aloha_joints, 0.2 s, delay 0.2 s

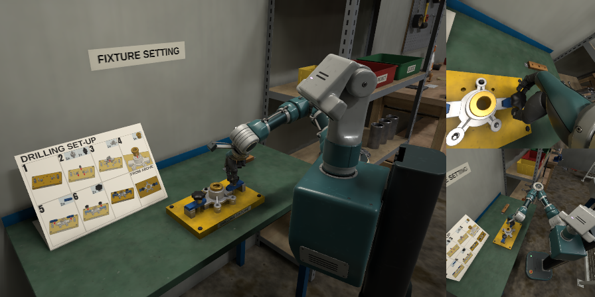R joints 120 57 -120 131 67 -95 120, 451 -225 96, -1 0 -100, 67 -74 -1, 42, tips 14 18 124, 24 75 125, 6 75 125, -10 42 56, -22 42 51. Torso joints 622. Base. Camera -58 656 678, 48 -77 -42, -85 -53 0
[2.087, 0.993, -2.087, 2.291, 1.169, -1.653, 2.087, 0.44, 0.014, 0.018, 0.124, 0.024, 0.075, 0.125, 0.006, 0.075, 0.125, -0.010, 0.042, 0.056, -0.022, 0.042, 0.051, 0.622, 0.000, 0.000, 0.000]

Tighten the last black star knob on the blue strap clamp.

[2.106, 1.347, -2.076, 2.343, 1.111, -1.147, 1.068, 0.57, 0.015, 0.012, 0.124, 0.024, 0.082, 0.125, 0.006, 0.082, 0.125, -0.010, 0.040, 0.062, -0.021, 0.039, 0.056, 0.622, 0.000, 0.000, 0.000]
